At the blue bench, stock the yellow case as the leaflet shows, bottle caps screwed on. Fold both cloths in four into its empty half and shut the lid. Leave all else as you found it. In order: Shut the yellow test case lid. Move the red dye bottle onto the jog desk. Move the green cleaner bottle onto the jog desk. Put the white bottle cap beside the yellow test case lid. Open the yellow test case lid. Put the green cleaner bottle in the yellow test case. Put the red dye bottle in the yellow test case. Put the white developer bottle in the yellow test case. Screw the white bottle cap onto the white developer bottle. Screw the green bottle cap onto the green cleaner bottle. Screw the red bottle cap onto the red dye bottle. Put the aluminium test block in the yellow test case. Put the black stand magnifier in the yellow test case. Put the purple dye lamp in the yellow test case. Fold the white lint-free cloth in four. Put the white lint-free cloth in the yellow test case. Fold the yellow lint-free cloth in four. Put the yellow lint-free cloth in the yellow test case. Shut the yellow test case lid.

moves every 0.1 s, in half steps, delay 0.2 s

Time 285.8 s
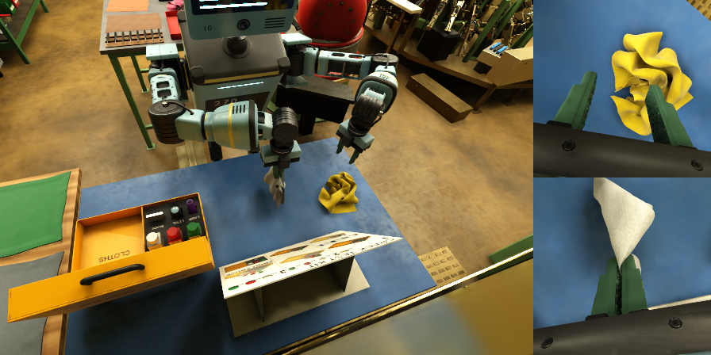C552 R517669382500600500597500526002e441621389 L581673407500600500561500421050e615625475

hold
hold
hold
hold
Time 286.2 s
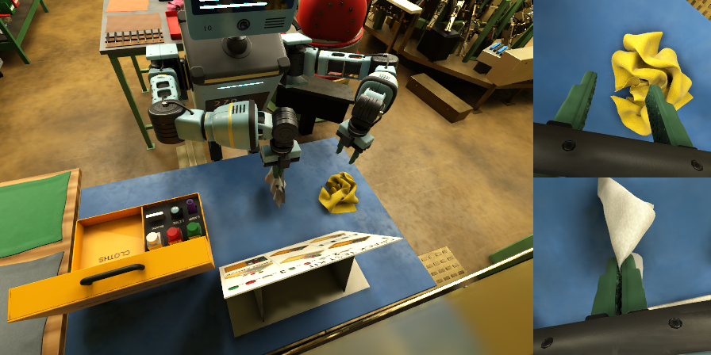C552 R517670382500600500597500526002e441621389 L581673407500600500561500421050e615625475

hold
hold
hold
hold
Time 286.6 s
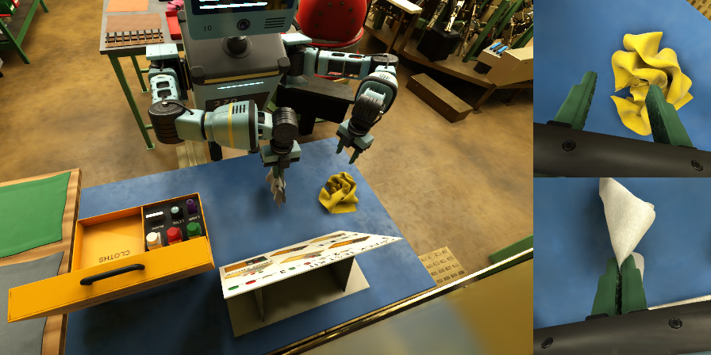C552 R517670382500600500597500526002e441621389 L581673407500600500561500421050e615625475

hold
hold
R487484499500506500500
R472468498500512500500
R460452497500518500500
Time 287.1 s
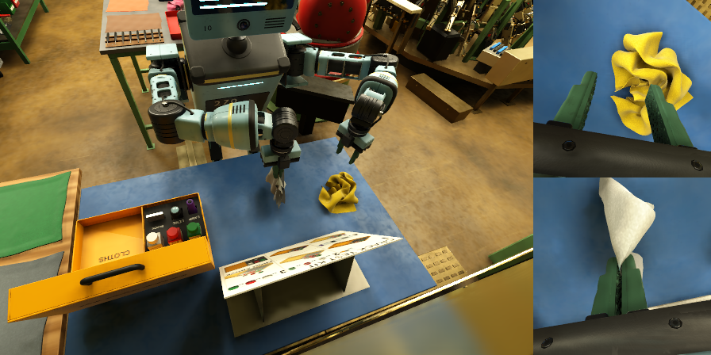C552 R516668382500600500597500524002e440621389 L581673407500600500561500421050e615626475

R450446494500522500500e453466498
R442448491500526500500e444468498
R438456487500528500500e439476498
R433468482501528498500e435482499
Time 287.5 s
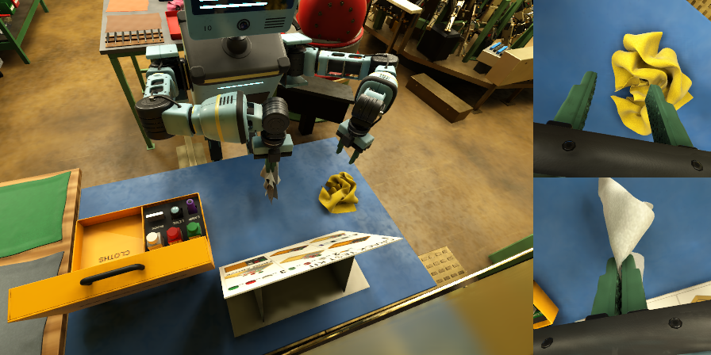C552 R506657381500600499600500508002e429614388 L581673407500600500561500421050e615625475

R429478478500530496500
R427486473500530496500
R427488473499530497500
R427490473499530497500
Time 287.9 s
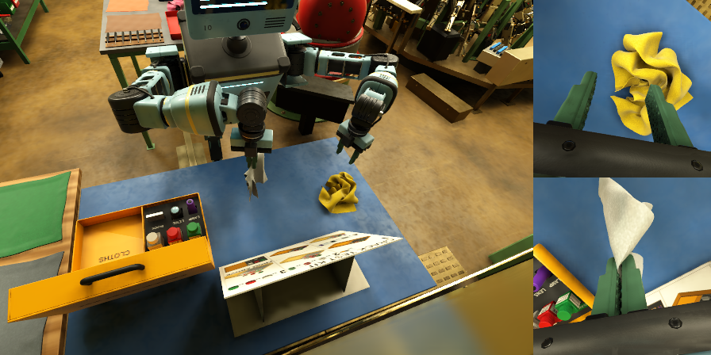C552 R490652376503600499599497486002e413612388 L581673407500600500561500421050e615625475

R427490473500532496500
R427490471500532496500
R427490471497530497500
R428492469495528496500e436500519
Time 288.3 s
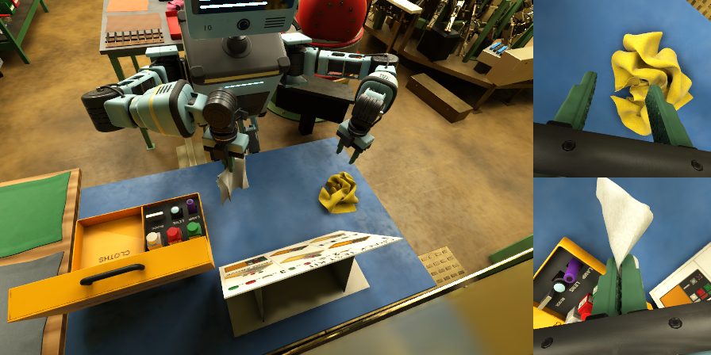C552 R476650371505600497594494465002e398613390 L581673407500600500561500421050e615625475

R430494466496528494500
R429494463496528494500
R430496461494526495500
R432498460492526494500
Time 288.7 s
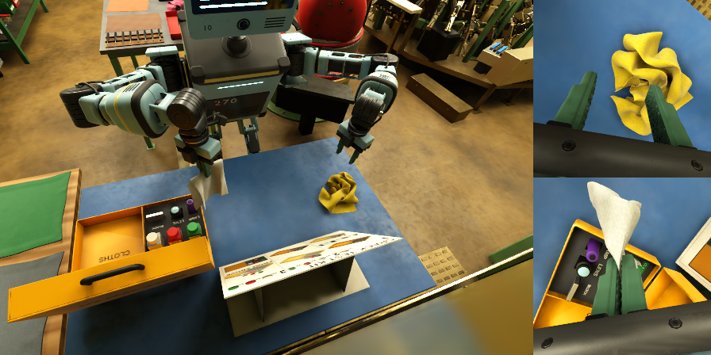C552 R460648364508599493583489446002e384615394 L581673407500600500561500421050e615625475

R433500458492526494500
R432500456492524494500
R432500456493524492500e458508525
R432500456493524492500e460508525
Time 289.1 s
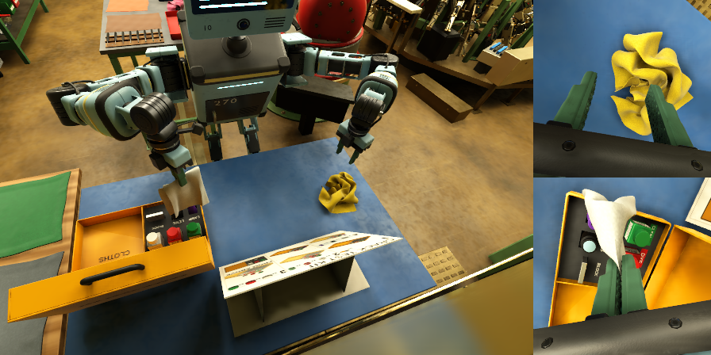C552 R443648354511598485569481430002e373618399 L581673407500600500561500421050e615625475

R432500456492524494500e465508524
R432502457492524494500
R432500456490524493500
R433504454490524493500
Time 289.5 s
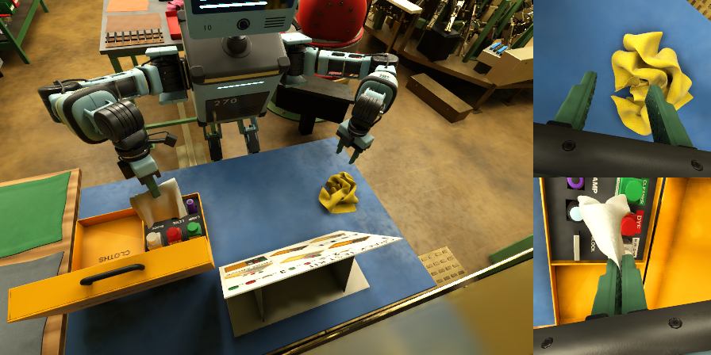C552 R428648344513596477554474420002e365620404 L581673407500600500561500421050e615625475

R436508453490522493500
R439516450489518495500
R442522449489514495500
R447528447491512496500
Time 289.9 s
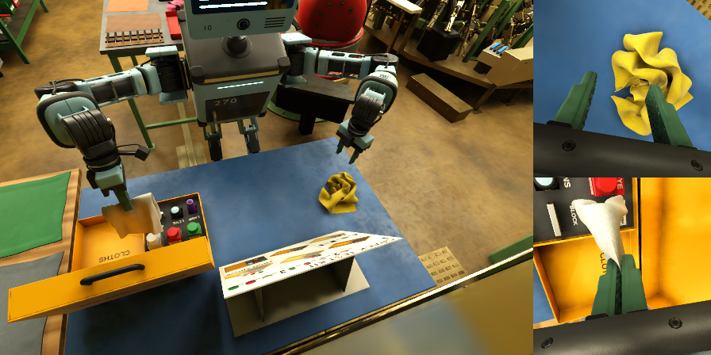C552 R416649335514594469540466415002e360623408 L581673407500600500561500421050e615625475

R450532446491510496500
R453534445488508497500
R454534448488506497500
R462528458490504498500
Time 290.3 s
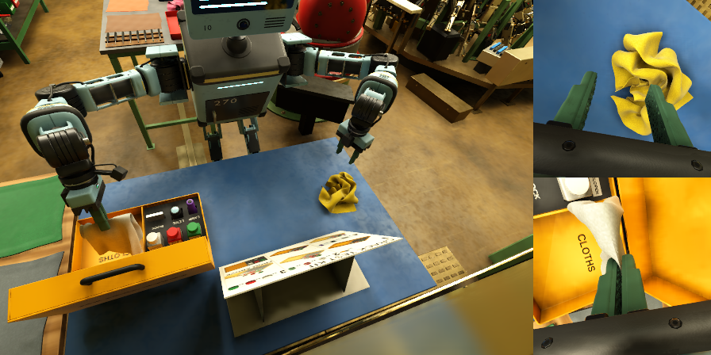C552 R404656323514591461531459414002e359627409 L581673407500600500561500421050e615625475

R474520470495504497500
R488510483
hold
R502500501497500501500
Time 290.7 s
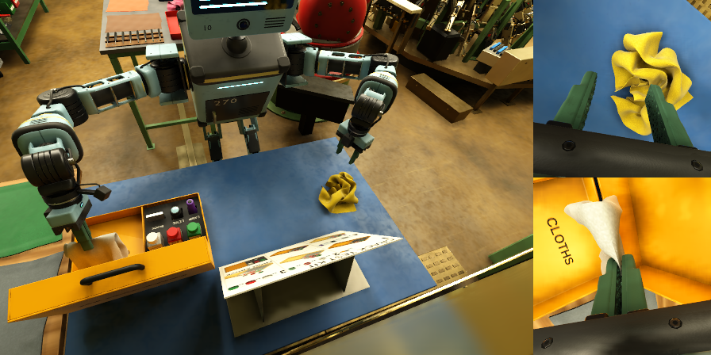C552 R396662314514589456528454416002e359629408 L581673407500600500561500421050e615625475

hold
hold
hold
hold
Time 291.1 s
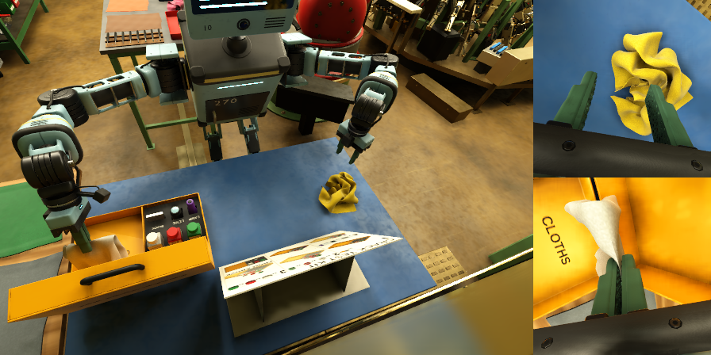C552 R397662315514588455528453416002e358630408 L581673407500600500561500421050e615625475

hold
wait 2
R497510501
R496522505501500498500e490502507
R494532508e489504510
